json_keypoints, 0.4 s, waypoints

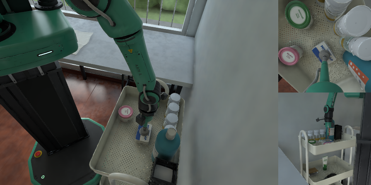R 332 353 729, 0 0 -100, 96 29 0, 40. Camera 596 127 1388, -54 38 -75, 52 85 5
{"arm": {"points": [331.4, 353.3, 848.6, 302.9, 344.8, 728.5, 360.4, 362.0, 728.7]}}

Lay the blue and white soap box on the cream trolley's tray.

{"arm": {"points": [318.3, 366.3, 905.5, 289.8, 358.8, 785.4, 347.7, 374.5, 785.6]}}
